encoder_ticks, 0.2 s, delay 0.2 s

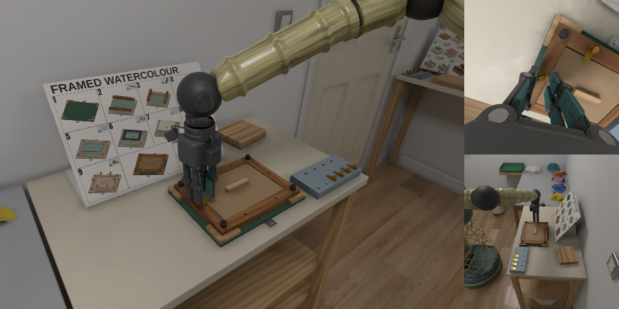R joints 108 23 58 98 104 65 -118, 745 -5 872, 0 -1 -100, 10 -99 1, 23. Torso joints 626. Camera 289 323 1316, 63 -58 -52, -65 -76 5
3271,2305,2713,3162,3231,2782,703,23,626

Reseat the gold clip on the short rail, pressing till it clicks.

3269,2305,2713,3161,3230,2781,702,23,626
